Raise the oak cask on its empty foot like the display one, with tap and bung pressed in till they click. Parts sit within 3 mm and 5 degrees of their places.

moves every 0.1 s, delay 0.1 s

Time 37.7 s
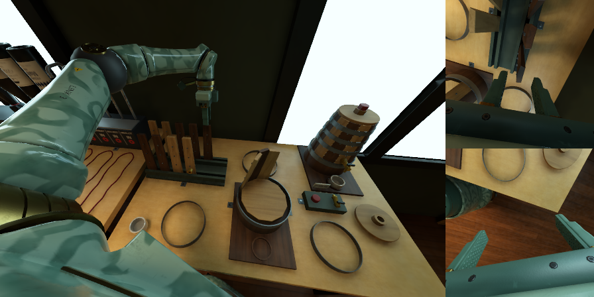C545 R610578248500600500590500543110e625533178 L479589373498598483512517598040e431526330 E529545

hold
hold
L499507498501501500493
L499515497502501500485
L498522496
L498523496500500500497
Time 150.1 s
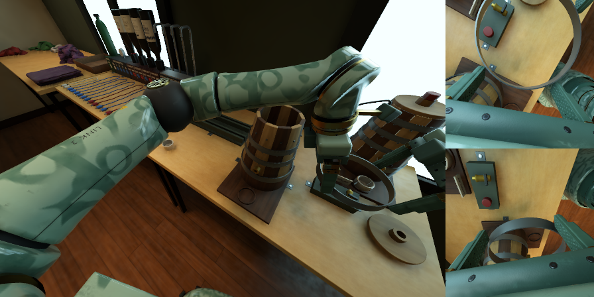C545 R585566294473596510465500406107e630531224 L556566304527596490465500406106e470528307 E515545

R480451528 L492451525
R475457534 L486456530
R469466538 L480465534
R462477542 L473477538
R458489543 L469489539
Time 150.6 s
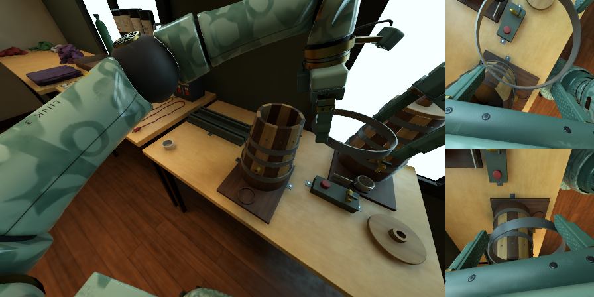C545 R574547311473596510465500406107e620520245 L545547322528595490466500406106e464516308 E515545

R455498542 L466498538
R454504540 L464503536
R455508536 L466507532
R460510530 L471510526
R471512520 L481512516
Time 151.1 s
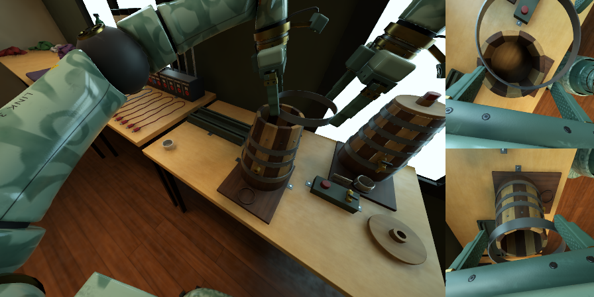C545 R557548329473596510465500406106e604518264 L528549340528595489466500406106e451517311 E515545

R481511511 L491511507
R489506504 L499506500
R493502501
hold
L505499496499500498500
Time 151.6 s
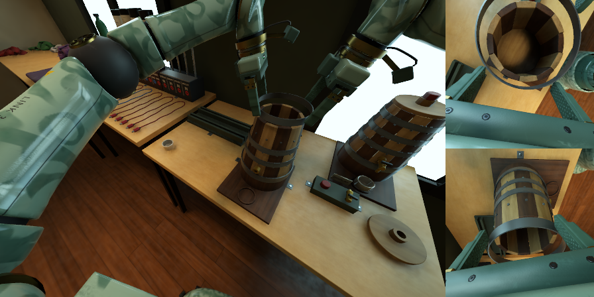C545 R551552333473596511465500406106e601520267 L522553344528595490466500406106e448519313 E515545

hold
R494500500 L505500496
R492507500 L504507496
R491515500 L503514496
R492519501 L504519496
R493520500 L505519496
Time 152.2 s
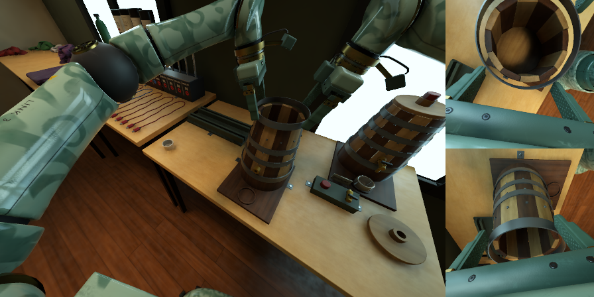C545 R551558333473596511465500406106e602523267 L522558344528595490466500406106e446523313 E515545

R494519500 L506518495
R493518500 L506517495e499517502
R493513500 L505513495
R493508500 L505508495
hold
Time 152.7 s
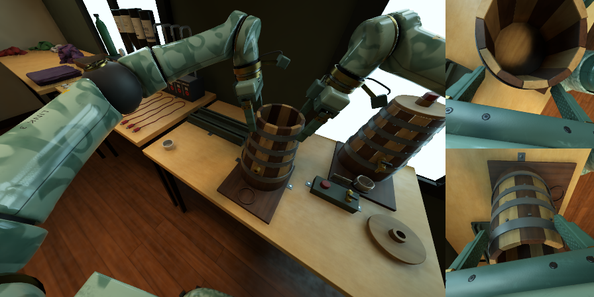C545 R551566334473596510465500406107e604528267 L522567344529595490466500406106e445529315 E515545

R494501500
hold
hold
R497500499501499502510 L500500498500500498510
R501499497 L494497499
R505495496 L492482501
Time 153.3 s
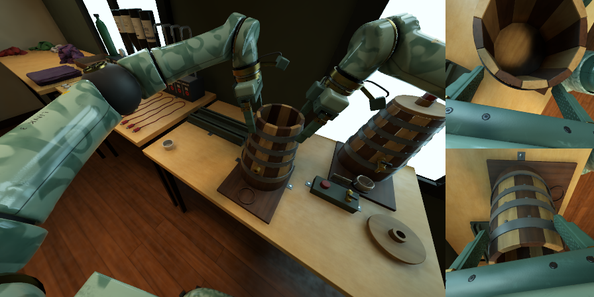C545 R551567333471595511466501406110e604528267 L521567344530595490466500406110e443529315 E515545

R507489496 L492467502500502499500
R505479496 L487464507504512500500
R504472496 L479472514509523501500
R509475491500499499500 L470486519513532501500
R516484483501496498500 L465498519514536501500
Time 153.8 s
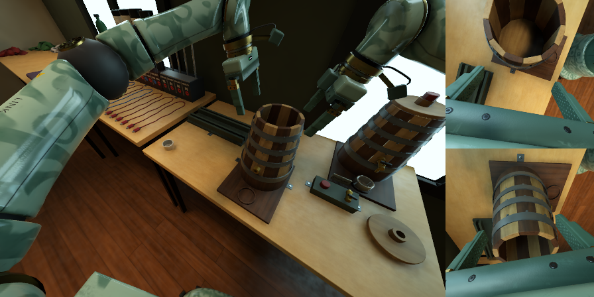C545 R555556330472595511467501406110e606523264 L510553350526596492435511425110e441519313 E515545

R523497476501493497500 L464506516514538502500
R528508473501491496500 L463509513514538502495
R530515472500491495500 L462513509514539503500
R529517473500490495495 L463516506513538504500
R528518474500490495500 L464519504512538505500
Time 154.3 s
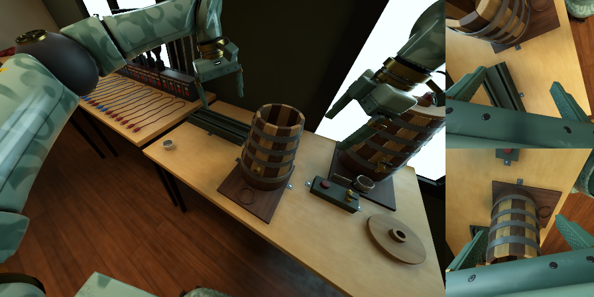C545 R568560318476597509482505402106e617524252 L492559356518598499403518481105e426519312 E515545

R529519474500490495495 L465521502511539505495
R529520475500490496500 L466523500510539506500
R530521476500490496495 L466524499510539507500
R530522478500490495500 L468525499509538507500
R530523479500489495495 L468526499509539507496
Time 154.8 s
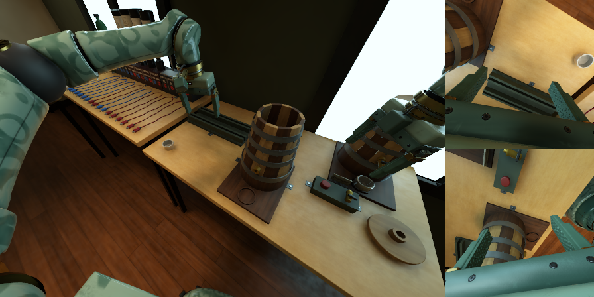C545 R584571305483598506500507400096e626528238 L475571356510599507414505551100e411522309 E515545

R529524480500489496500 L469528498508539508500
R528524480499490496495 L471527499507538509497
R529526481499490495500 L471528500507539510500
R528526483500490495494 L472528501506538510500
R528527483499490496500 L472530502505538511500
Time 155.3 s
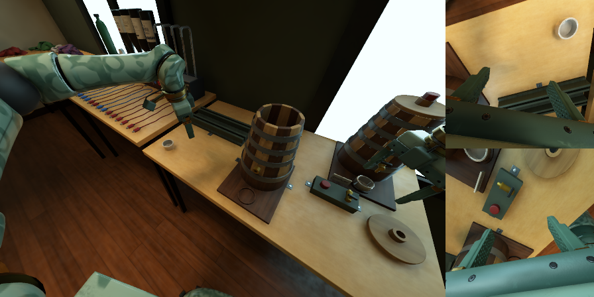C545 R601586295490599503522505403080e630533225 L458588356501599516476484596093e400526305 E515545

R528528482499490496494 L472530505505539512496
R526528483499490496500 L473529507505538512500
R525529482499490496493 L473529509504538512497
R524529481499490496500 L474529512503538513500
R523529481499490496500 L475528515503538514500
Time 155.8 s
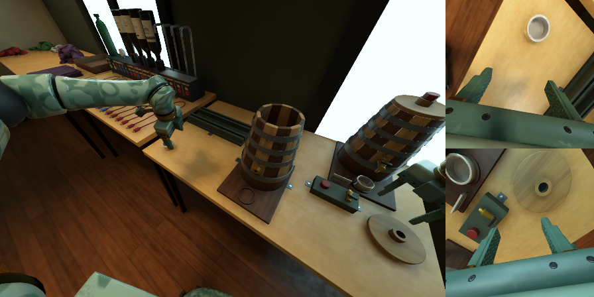C545 R613600287495600500538502408067e632537216 L445602360494597524541480589086e394530303 E515545

R520526481499493497500 L476527517502538515500
R516524483500496498500 L477526518501537515500
R511520486 L481522518501532513500
R508517489500500499497 L484519517501527512500
R505512494500500500497 L489513513500519509500
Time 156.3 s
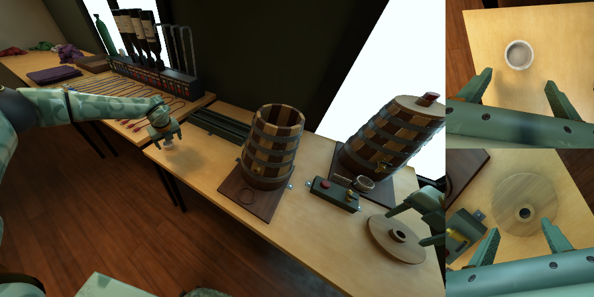C545 R621612279498600500545500411066e632540209 L434615369488594532588495548086e396534304 E515545

R502508496 L494509508500512505500
R501504498 L497504504500506502500
hold
hold
hold
hold
